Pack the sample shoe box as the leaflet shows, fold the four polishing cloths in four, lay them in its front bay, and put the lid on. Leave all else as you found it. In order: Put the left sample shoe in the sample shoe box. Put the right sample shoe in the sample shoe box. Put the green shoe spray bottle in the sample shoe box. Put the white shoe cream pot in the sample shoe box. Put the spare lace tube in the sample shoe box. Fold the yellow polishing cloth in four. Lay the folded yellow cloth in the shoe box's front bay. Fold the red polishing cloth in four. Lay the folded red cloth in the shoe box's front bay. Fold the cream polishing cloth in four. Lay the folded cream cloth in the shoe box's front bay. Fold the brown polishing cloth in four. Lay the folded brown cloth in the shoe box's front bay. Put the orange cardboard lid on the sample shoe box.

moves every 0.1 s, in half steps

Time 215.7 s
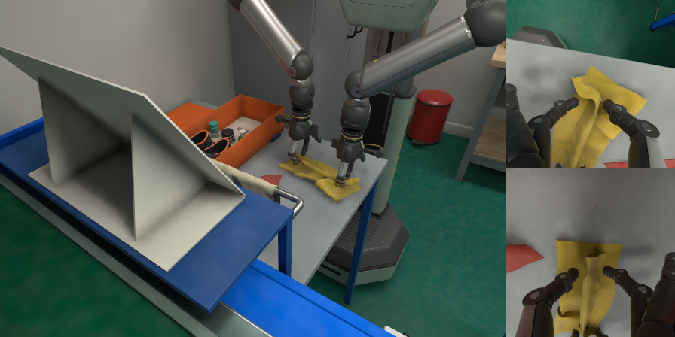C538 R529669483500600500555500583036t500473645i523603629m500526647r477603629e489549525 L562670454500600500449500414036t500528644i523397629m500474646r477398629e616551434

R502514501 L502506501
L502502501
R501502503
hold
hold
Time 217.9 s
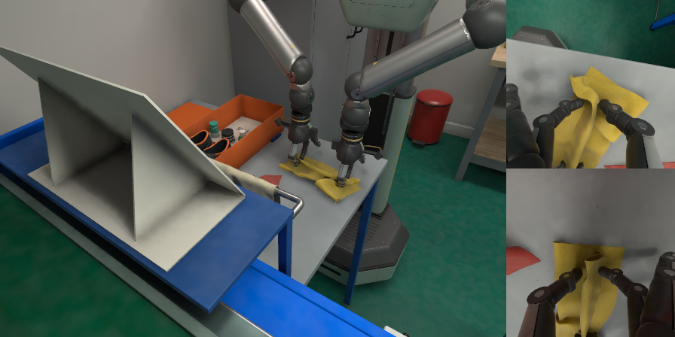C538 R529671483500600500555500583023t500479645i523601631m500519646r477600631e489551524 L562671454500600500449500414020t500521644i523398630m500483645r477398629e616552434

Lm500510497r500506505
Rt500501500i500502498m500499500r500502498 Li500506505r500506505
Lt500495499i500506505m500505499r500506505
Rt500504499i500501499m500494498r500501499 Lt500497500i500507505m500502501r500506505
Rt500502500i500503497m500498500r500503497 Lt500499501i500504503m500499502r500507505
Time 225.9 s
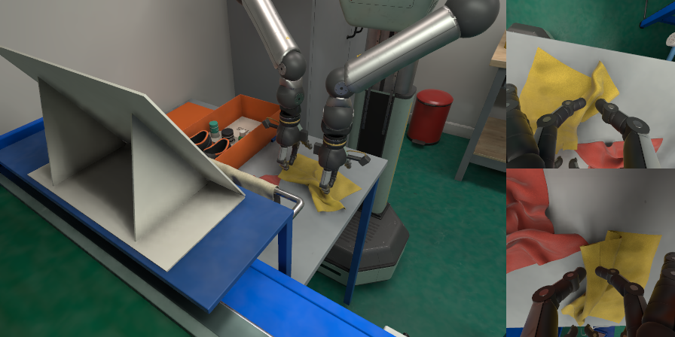C538 R519662465500600500554501584014t500484645i523603629m500515647r477602630e493544519 L546662436500600500449500414014t500517645i523398629m500485647r477400631e607547437

hold
hold
Rt500498500m500502500 Lt500502500m500498500
Rt500497500m500503500 Lt500503500m500497500
Rt500497500 Lt500503500m500497500
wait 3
Rt500498500m500502500 Lt500502500m500498500
hold
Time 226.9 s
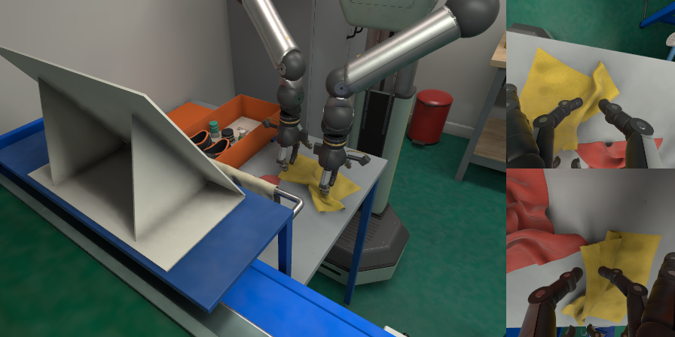C538 R519662465500600500554501584024t500479645i523603629m500520647r477602630e493544519 L546662436500600500449500414024t500522645i523398629m500480647r477400631e607547437

hold
hold
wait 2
R500488504 L505486503
R501474507 L507474504
R505464512501502498500e494476503 L510464507
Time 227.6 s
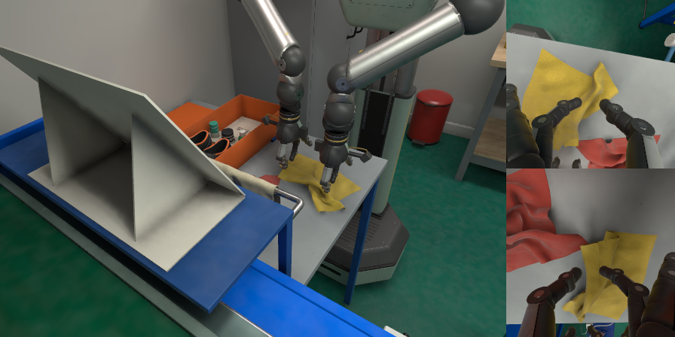C538 R519658465500600500555500584026t500478645i523603629m500521647r477602630e492542520 L547659436500600500450500414026t500523645i523398629m500479647r477399631e608545437

R507464517 L515462510500502500500m500501500
R507476522 L521474511500506500500
R510492528t500501500m500499500 L525492513500512500500t500499500r500498498
R513500532 L527500517500516500500r500497497
R515502537 L529502518500518500500r500498498
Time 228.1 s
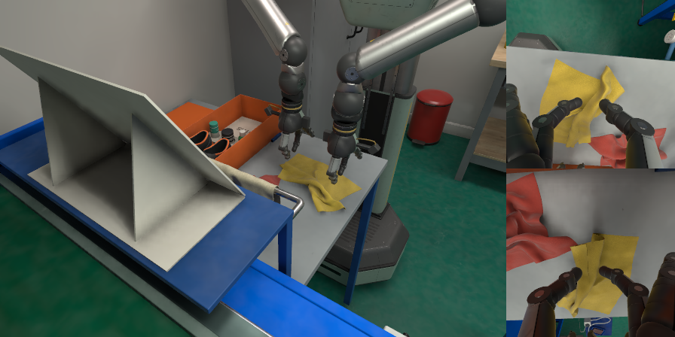C538 R521655472500600500555500583025t500478645i523603629m500520647r477602630e489539523 L553655440500600500441500419025t500522645i523398629m500480647r477400631e614541434

R518506543 L532504521500518500500t500499500m500501500r500496497
R521508547t500501500m500499500 L537506524500518500500r500498498e517494493
R524514553 L541510526500518500500t500496499i500501501m500506498r500499499e517496493
R525518556 L541514526500518500500t500499500i500499500m500501500r500499499e517504493
R525522556t500501500m500499500 L541520526500516500500e514510494
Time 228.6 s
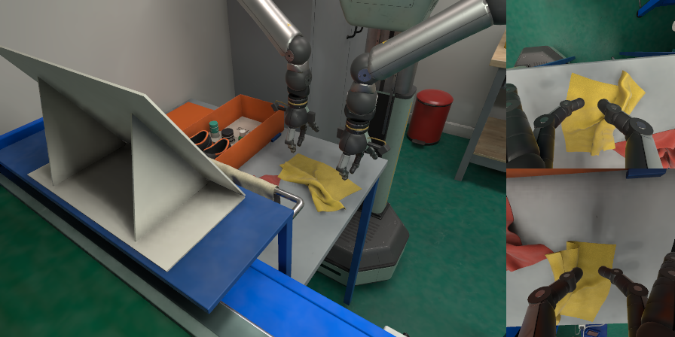C538 R527658486500600500555500583023t500479645i523603629m500519647r477602630e485541528 L563658446500600500428500430020t500520645i523397629m500483646r477398630e619540432

R524526553 L539522525500514500500
R520522544 L532518521500512500500
R515516532 L524514515500508500500e511518497
R507508517e502504496 L513508509500504500500e512516499
R503502508
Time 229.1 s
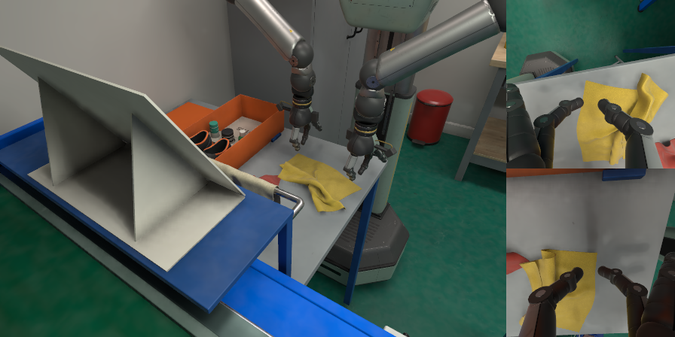C538 R531663494500600500555500583022t500480645i523603629m500519647r477602630e484545530 L569662450500600500423500436021t500520645i523398630m500482647r477397629e623543430

hold
hold
R500502500500502500500 L502500501
R499504502499504502500 L503504499500502500500
R501508503499508502500 L504510497500506500500
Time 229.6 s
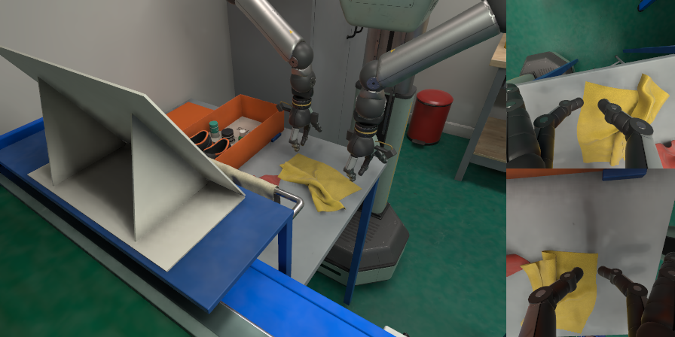C538 R531664494500600500557500582021t500480645i523603629m500519647r477602630e484545530 L569663449500600500422500437021t500520645i523398630m500482647r477397629e623543430

R501512503500510500500 L504514497500506500500e502520501
R501514503500512500500 L504516497500506500500e504524500
R500516504500512500500 L503518499500508500500e504526502
R501516503500510500500 L502518501
R499518502500506500500 L502518501498502499500
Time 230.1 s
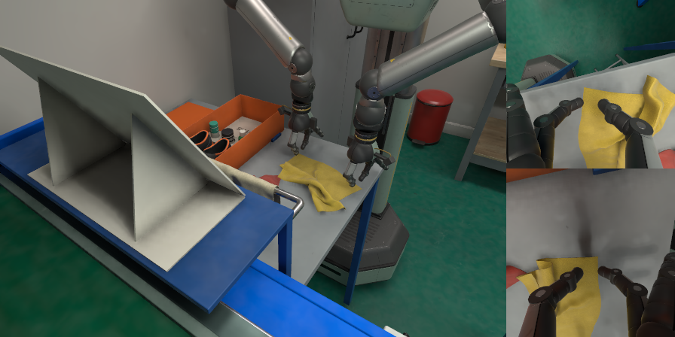C538 R531669494500600500565500576021t500480645i523603629m500519647r477602630e485548530 L570668449500600500419501442021t500520645i523398630m500482647r477397629e624549431

R501518503 L502516501
R499514502 L501514503
R501512503 L501512503
R502508501 L502508501
R502502501 L502502501
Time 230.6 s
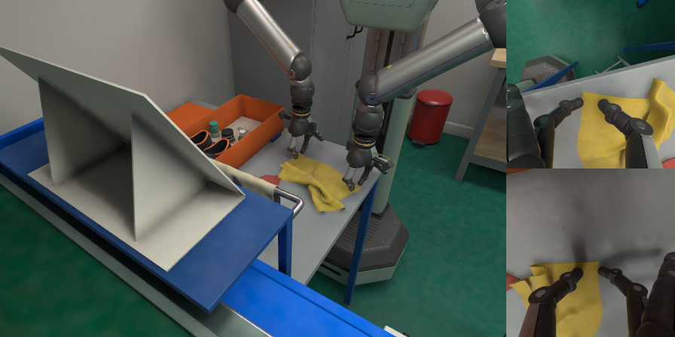C538 R530672494500600500565500576021t500480645i523603629m500519647r477602630e485552529 L570672449501600500419500442021t500520645i523398630m500482647r477397629e623551431

hold
hold
R501500503
R501502503 L501502503
R500502500
R500502500 L502504501
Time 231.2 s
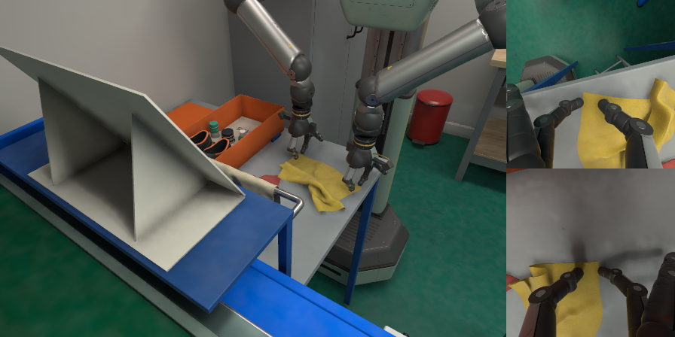C538 R530673494500600500565500576021t500480645i523603629m500519647r477602630e485552529 L570672449501600500419500442021t500520645i523398630m500482647r477397629e623552431

R501504503 L502504501
Rt500499500 L501504503
hold
R501502503500500500500 L502504501
hold
Rt500499501
Lt500501501
Rt500500501m500498499 Lm500501500
Rt500503499i500498501m500493498r500499501 Lt500497499i500501500m500506498r500502502
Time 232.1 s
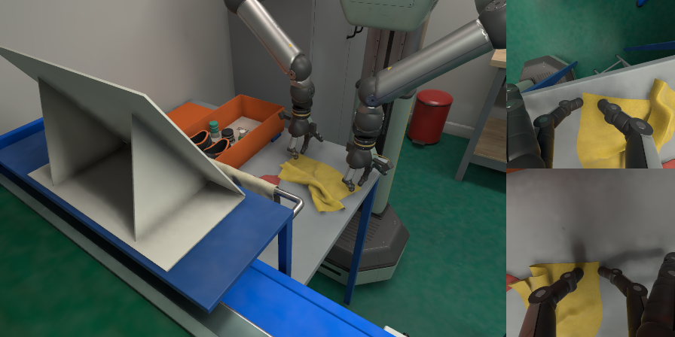C538 R530673494500600500565501576020t500480645i523603629m500518646r477602630e485552529 L570672449500600500419500442021t500519645i523398630m500481646r477397629e623552431

R501504503t500507498i500495505m500489496r500495504 Lt500494498i500504504m500511496r500506505
Rt500502500i500501499m500499501r500500499 Lt500492498i500507506m500512496
R503502504t500501500i500501499m500500501r500501499 Li500507505m500509497r500506505
Rt500504499i500498502m500496499r500499501 Lt500495499i500507505r500506505
Rt500507498i500494505m500491496r500494505 Lt500496499i500505504m500504499r500506505
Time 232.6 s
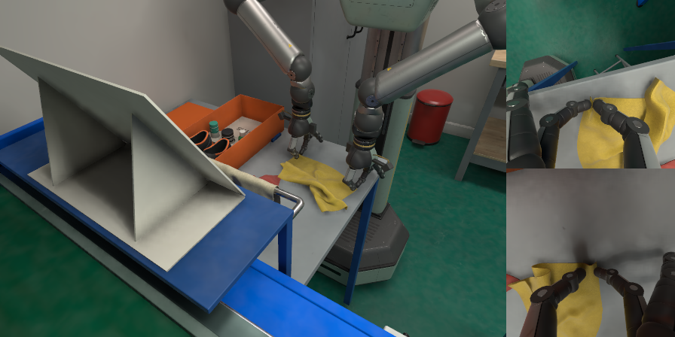C538 R530673494500600500565501576010t500484644i523601631m500511645r477601630e485552529 L569673449500600500419500442000t500512642i523408638m500494642r477404635e623552431

Rt500506498i500494505m500493497 L503502504t500499500i500506504m500500501r500507505
R501502503t500502500i500494505m500498500r500494505 Lt500501501i500504502m500498502r500503502
R501502503t500500501i500494505m500501502r500493505 Li500500499m500496503r500500499
Rt500499501i500496503m500503502 L502504501t500502502i500498498m500496502r500497498
Ri500501499r500499500 L502504501i500497498r500498499
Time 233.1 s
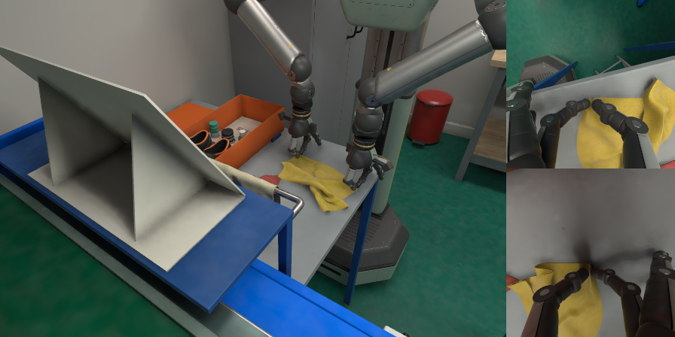C538 R530673494500600500565500576002t500488643i523592638m500508645r477590639e486552529 L570673449500600500419500442002t500511642i523412640m500492645r477409638e623552432

R501504503t500499501i500504497r500501499 Li500496498m500498501r500499499
Rm500502501r500503498 Lt500503502i500495497m500498501r500495496
Rt500498502r500503498 Li500496497m500498501r500496497
Rt500497502i500503497m500503501r500506496 Lt500504502i500494495m500497501r500492494
Ri500506494m500501501r500510492 L503502504i500491492m500496502r500490492
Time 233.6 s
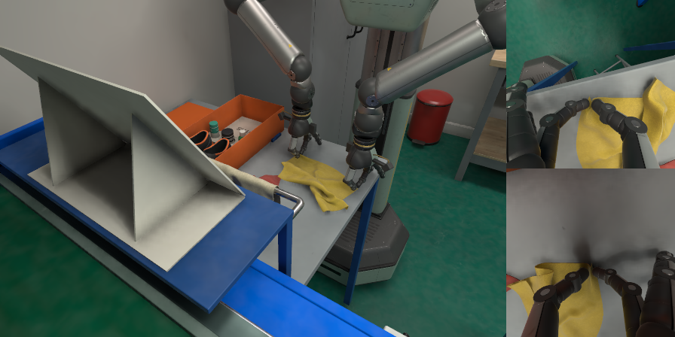C538 R530673494500600500565501576004t500488643i523596635m500510646r477594636e486552529 L569673449500600500419500442003t500511643i523405635m500491645r477404635e623552432

R501502503t500500501i500504496m500495498r500506495 Lt500505503r500493494
Rt500503499i500497503m500490496r500499501 L502504501i500495496m500496502
Rt500504499i500494505r500494505 Lt500505503i500498499
Rt500505498m500492497 L502504501t500503502i500499500m500499501
Ri500493505r500494505 Lt500499500i500502502m500505499r500501500
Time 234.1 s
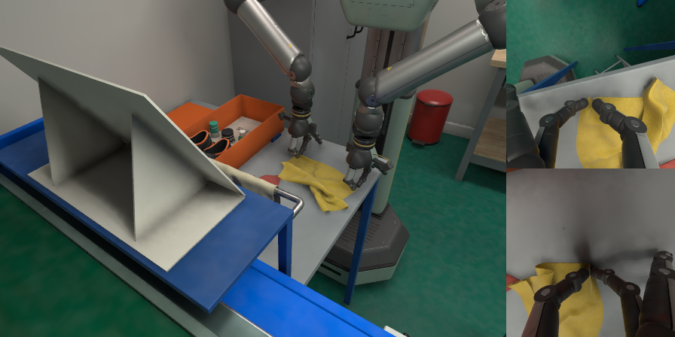C538 R530673494500600500565501576000t500489643i523593637m500507644r477596635e486552529 L570672449500600500419500442005t500511644i523397629m500489646r477398630e623552431

R503504504i500497502m500492497r500494504 L502504501t500495498i500505504m500510496r500504503
Ri500499500 L502502501t500494498i500506505m500512495r500507506
Rr500497502 Lt500494498i500506505m500509496r500506505
R503502504 L503502504i500506505r500505504
Li500506505r500504503
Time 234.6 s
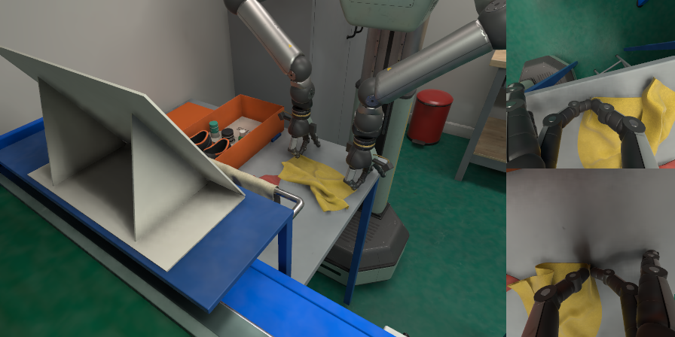C538 R530673494500600500565501576000t500489643i523585643m500507644r477586642e486552529 L570673449500600500419500442000t500508643i523404635m500496644r477407637e623552431

Ri500504497 Li500507505r500504502
L502504501r500503502
Li500503502r500502501
R501504503 Li500503502m500507497r500504502
hold
Lr500504502
Lr500505502
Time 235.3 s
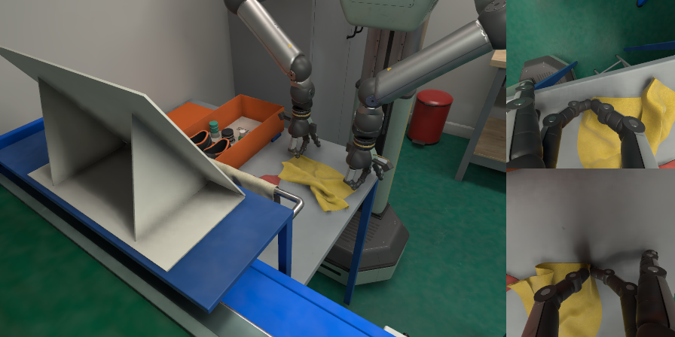C538 R530673494500600500565501576000t500489643i523584643m500507645r477586642e486552529 L569673449500600500419500442000t500508643i523413641m500495644r477415642e623552432

Lr500505502
Lr500505502
R501502503 Lr500503502
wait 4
Lr500500499
hold
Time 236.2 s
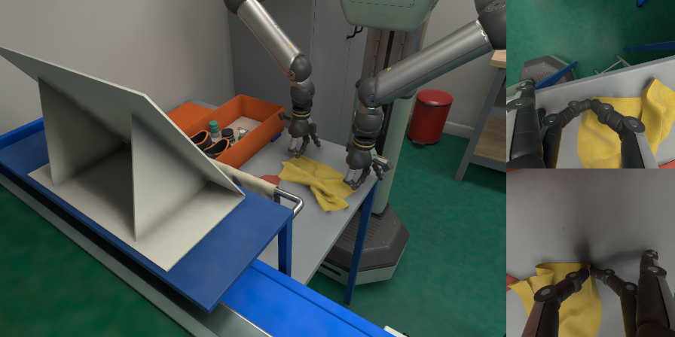C538 R530673494500600500565500576000t500489643i523584643m500507645r477587642e486552529 L569673449500600500419500442000t500508643i523413641m500495644r477422645e623552432

hold
R503500504 L504500502
R503496504 L504496502
R501492503 L501492503500502500500r500500501
R501488503500502500500 L501488503
